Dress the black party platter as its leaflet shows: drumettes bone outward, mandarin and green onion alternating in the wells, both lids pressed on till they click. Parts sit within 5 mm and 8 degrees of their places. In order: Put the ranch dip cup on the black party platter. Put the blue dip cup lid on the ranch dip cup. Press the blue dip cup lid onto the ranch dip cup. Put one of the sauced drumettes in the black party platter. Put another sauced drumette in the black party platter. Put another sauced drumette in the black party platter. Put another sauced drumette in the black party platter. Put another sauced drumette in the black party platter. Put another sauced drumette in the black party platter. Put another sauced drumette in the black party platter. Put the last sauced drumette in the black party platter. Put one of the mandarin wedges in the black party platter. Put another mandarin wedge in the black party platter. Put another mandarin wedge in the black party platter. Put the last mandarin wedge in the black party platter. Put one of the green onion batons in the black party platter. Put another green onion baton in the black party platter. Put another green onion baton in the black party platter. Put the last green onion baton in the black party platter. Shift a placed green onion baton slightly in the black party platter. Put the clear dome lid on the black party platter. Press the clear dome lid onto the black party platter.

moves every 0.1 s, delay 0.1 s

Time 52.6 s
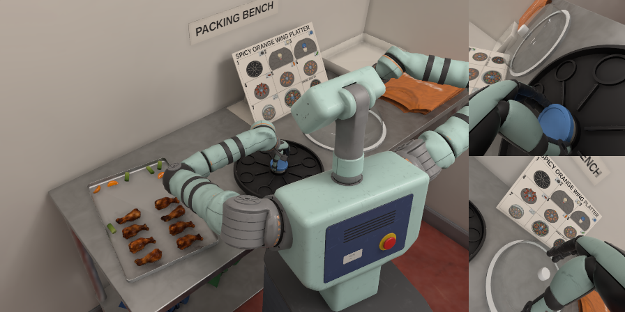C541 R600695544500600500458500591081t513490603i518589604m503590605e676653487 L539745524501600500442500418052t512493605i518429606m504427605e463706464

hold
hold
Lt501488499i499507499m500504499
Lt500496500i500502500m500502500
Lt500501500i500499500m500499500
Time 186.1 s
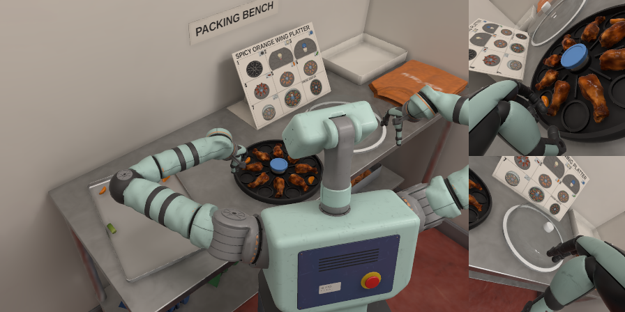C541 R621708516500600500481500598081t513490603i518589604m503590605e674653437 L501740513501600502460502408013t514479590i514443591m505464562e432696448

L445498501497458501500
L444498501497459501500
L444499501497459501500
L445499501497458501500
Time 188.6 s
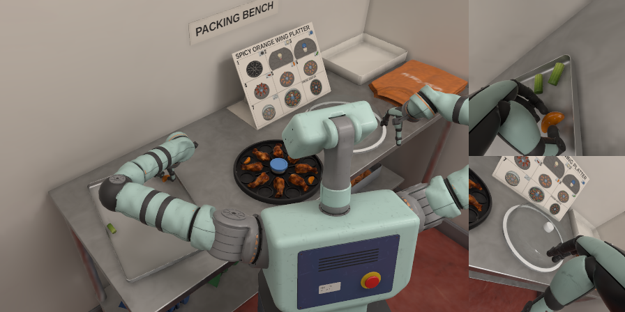C541 R621708516500600500481500598081t513490603i518589604m503590605e674653437 L441755515506600496591493459009t514477590i515445591m505464562e428693440

Lt500498500i500505500
Li501505500
Lt500498500
Lt500502500i500501500
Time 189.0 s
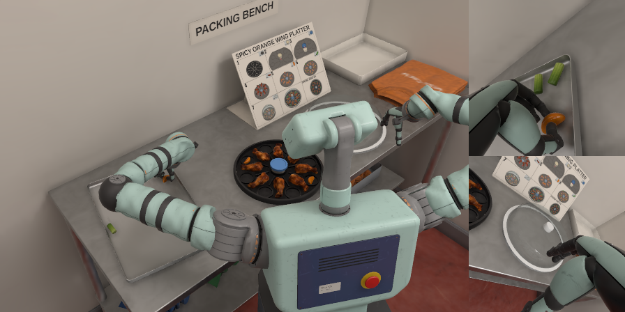C541 R621708516500600500481500598081t513490603i518589604m503590605e674653437 L441755515506600497591493459003t515473590i515451592m505464562e428693440

Lt500499499i500502499m500500499
Lt501497498i501504498m500500497
Lt501494498i501506497
Lm500500497
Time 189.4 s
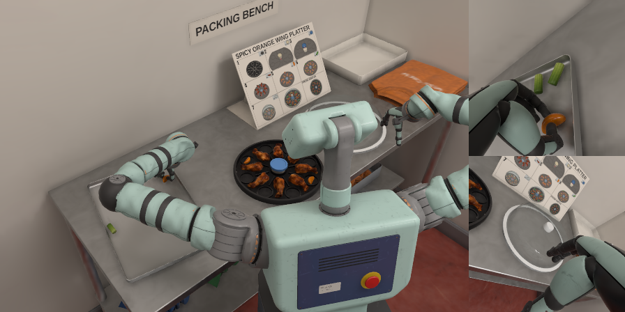C541 R621708516500600500481500598081t513490603i518589604m503590605e674653437 L441755515506600497591493459003t514473590i516452591m505464561e428693440

Lm500500497
hold
Lm500500497
hold
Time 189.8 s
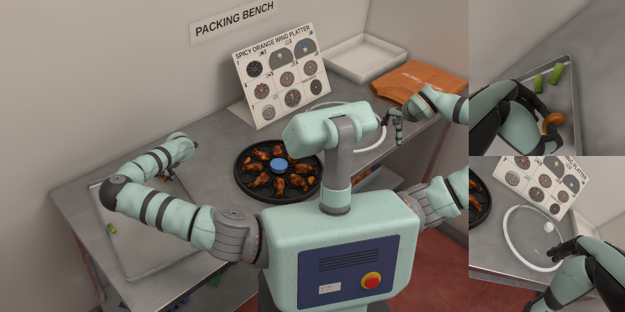C541 R621708516500600500481500598081t513490603i518589604m503590605e674653437 L441755514506600497591493459002t515473590i516453591m506463557e428693440

L500497499
L501494499m500500498
L501489499500501500500
L502485499
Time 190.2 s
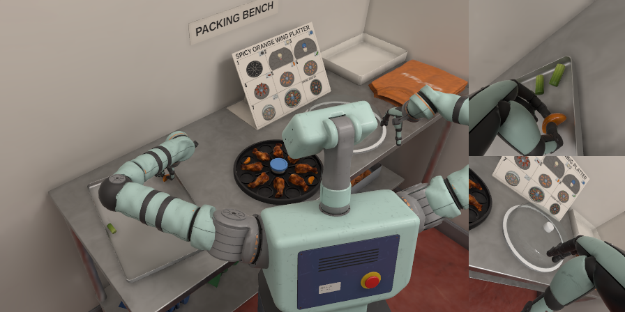C541 R621708516500600500481500598081t513490603i518589604m503590605e674653437 L441753515506600497591493458002t515473591i516454591m506463555e428692439

L510483497500505500500t500494497m500499499
L520482496500511500500
L533482493499518500500
L545482491499524500500
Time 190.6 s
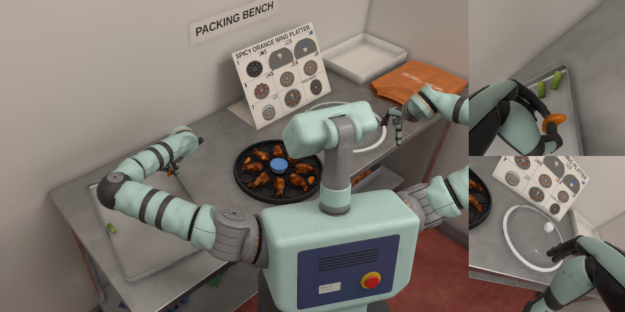C541 R621708516500600500481500598081t513490603i518589604m503590605e674653437 L448746513505600496585493447002t514473590i516453591m506463553e428690438

L555483489500529499500
L560485488500532499500
L562489488499533499500e505497512
L563494488499533499500e508501518
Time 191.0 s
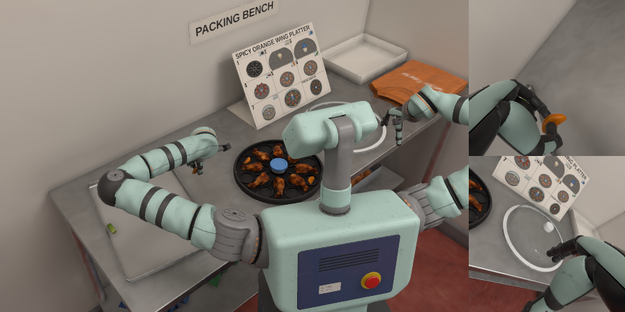C541 R621708516500600500481500598081t513490603i518589604m503590605e674653437 L472740509503600494554493416002t514473590i516453591m506462553e429688439

L563497488499533499500
L563499488499533499500
L563501488499534498500
L561503488499533498500
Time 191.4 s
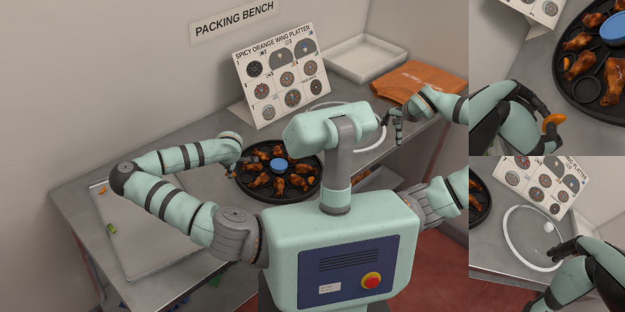C541 R621708516500600500481500598081t513490603i518589604m503590605e674653437 L496739504499600492513492401002t514473590i516453591m506462553e433689449

L555505489500529499500
L546506490500524499500
L532504493499517499500
L519502496500511499500
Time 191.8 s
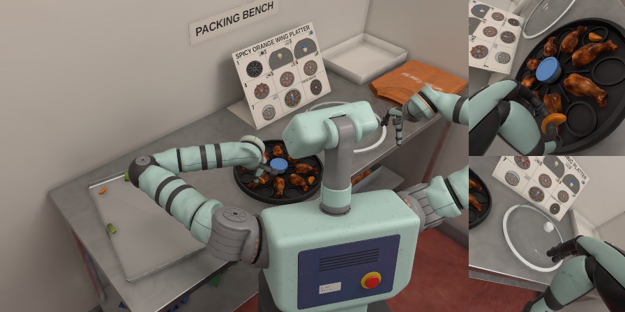C541 R621708516500600500481500598081t513490603i518589604m503590605e674653437 L521742499496600492467491406002t514473590i516453591m506462553e442695461

L509501497
hold
hold
hold
L500506499
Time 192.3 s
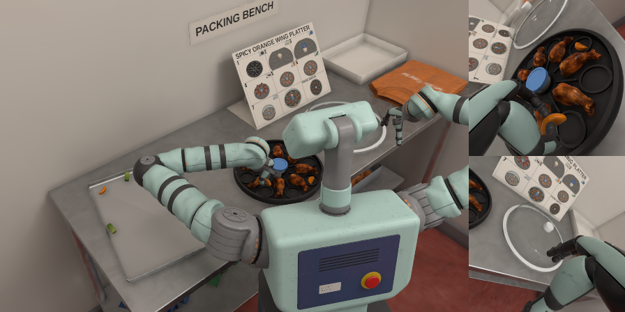C541 R621708516500600500481500598081t513490603i518589604m503590605e674653436 L525743499496600492460491409002t514473590i516453591m506462553e444697464

L500514499
L500518499
L500518499
L500514499
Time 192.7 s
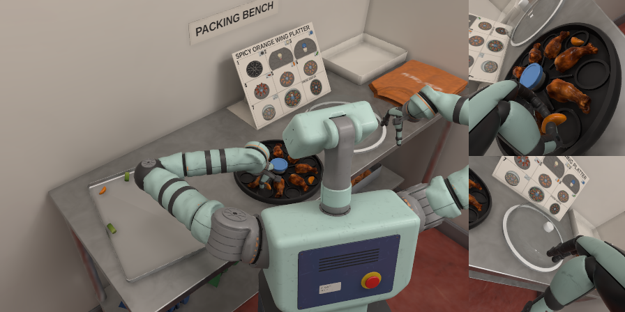C541 R621708516500600500481500598081t513490603i518589604m503590605e674653437 L525748499496600492460491409002t514473590i516453591m506462553e444702463

L499509499t501496498i501503499
L499505499t500499500i500501500
Lt500501500i500499500
Lt500502500
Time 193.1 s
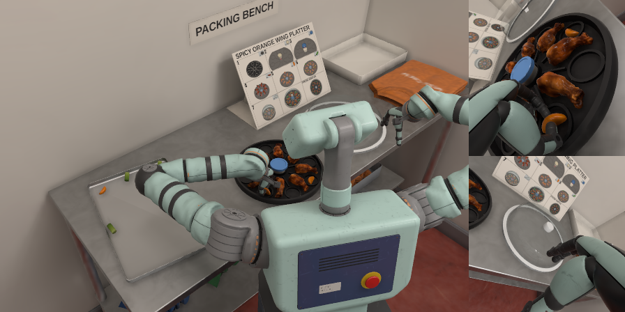C541 R621708516500600500481500598081t513490603i518589604m503590605e674653436 L525753499496600492461491409002t514473590i516453591m506462553e444705463

Lt500502500i500498500
Lt500503500i500497500
Lt500504500i499495500
Lt500501500i499495500m500501504
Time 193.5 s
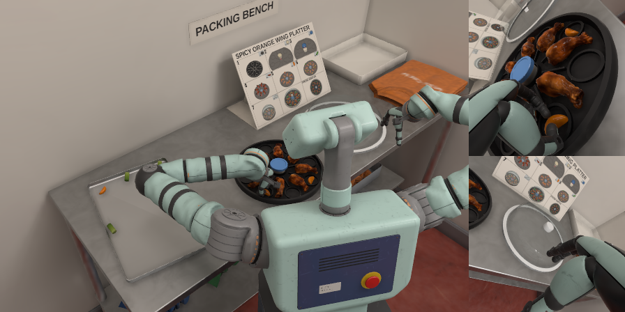C541 R621708516500600500481500598081t513490603i518589604m503590605e674653437 L525753499496600492461491409005t514474590i516452591m506462553e444705463

Li499496500m500500505
Lm500500505
Lm500500505
Lm500501504
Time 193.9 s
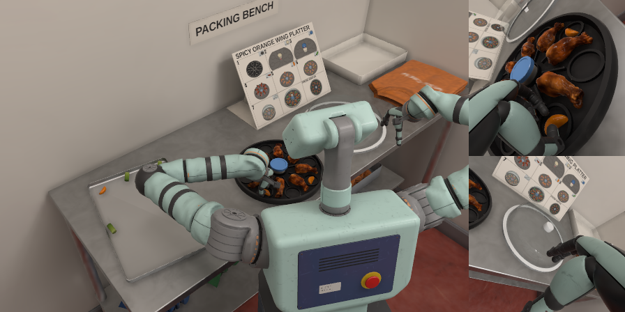C541 R621708516500600500481500598081t513490603i518589604m503590605e674653437 L525753499496600492461492409009t514476590i515446591m506463558e444705463

hold
Lm500500502
hold
L500498499
L500493499
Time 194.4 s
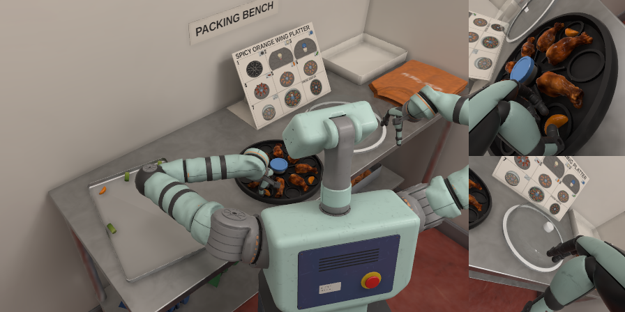C541 R621708516500600500481500598081t513490603i518589604m503590605e674653437 L525753499496600492461492409009t514476590i515446592m506464562e444705463

L498487499t500503500i500497500
L490478499500497500500
L479472499500492499500t500502500
L465475499501487499500
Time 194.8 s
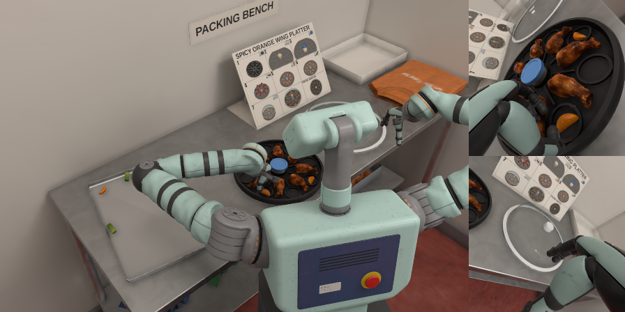C541 R621708516500600500481500598081t513490603i518589604m503590605e674653437 L522746499497600492464492407012t514478590i515443592m506463562e443701462

L451482499502482500500
L441490499502478500500
L436496499502476500500
L434498499502475500500
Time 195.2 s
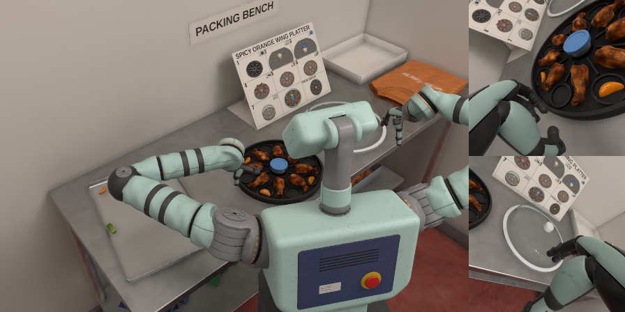C541 R621708516500600500481500598081t513490603i518589604m503590605e674653436 L500740499500600495492495400013t514478590i515443592m506463562e432692447

L433499499502475501500
L434499500503475502500
L434499500503475502500
L434499500502475502500
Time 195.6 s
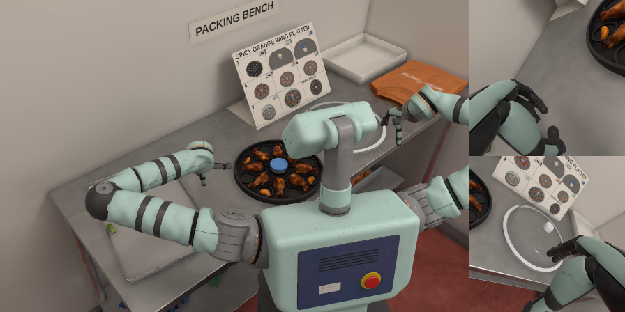C541 R621708516500600500481500598081t513490603i518589604m503590605e674653437 L471740500501600499529499404013t514478590i515443592m506463562e425686427

L433500499502475502500
L433500499502475502500
L434499500502475502500
L434499500502475503500
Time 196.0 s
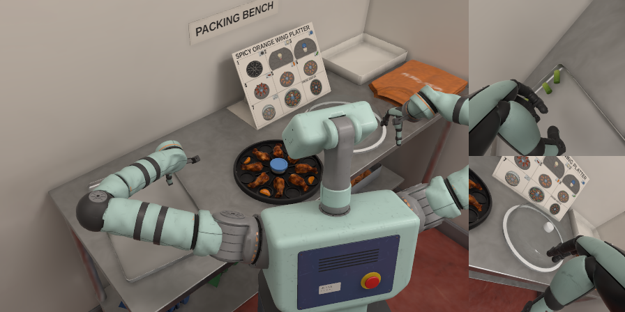C541 R621708516500600500481500598081t513490603i518589604m503590605e674653437 L441740500499600502563502422013t514478590i515443592m506463562e424681415

L434499500502475503500
L434499500501474503500
L436500500501475503500
L442505500501478503500
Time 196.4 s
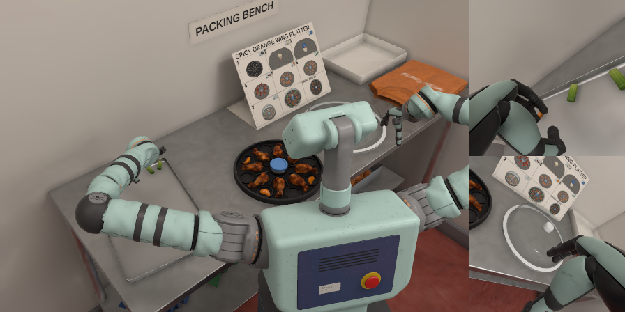C541 R621708516500600500481500598081t513490603i518589604m503590605e674653437 L412740501496600503587505451013t514478590i515443592m506463563e424682414

L451508499501481503500
L466508499500487503500
L480506499500492503500
L491503499
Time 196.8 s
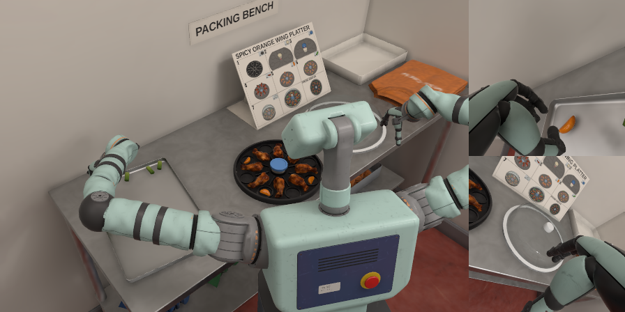C541 R621708516500600500481500598081t513490603i518589604m503590605e674653437 L393743501493600502596507474013t514478590i515443592m506463563e423686419

L498500499500499501500
hold
L501499500
L501500500
L501506499e499501503
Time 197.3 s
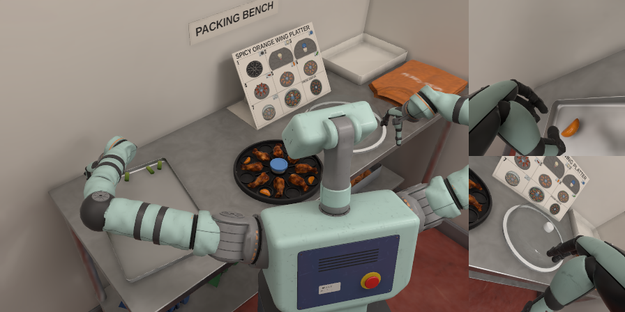C541 R621708516500600500481500598081t513490603i518589604m503590605e674653437 L392744501492600502597509476013t514478590i515443592m506463563e423687420

L501514499e499502504
L501517499
L500518499
L500514499
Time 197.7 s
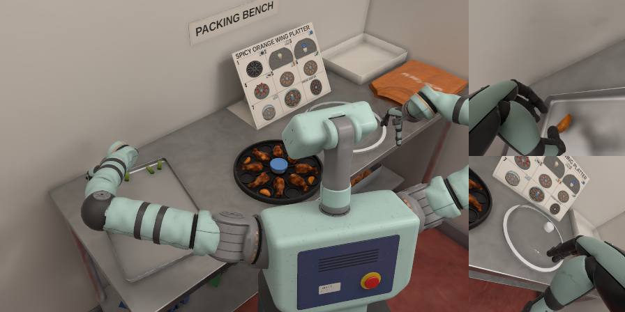C541 R621708516500600500481500598081t513490603i518589604m503590605e674653437 L392750501491600502597509476013t514478590i515443592m506463563e423689421

L501509499t500497500i500503500
L501503499501501500500t500495500i500505500
hold
L501499499500500500500i501505500
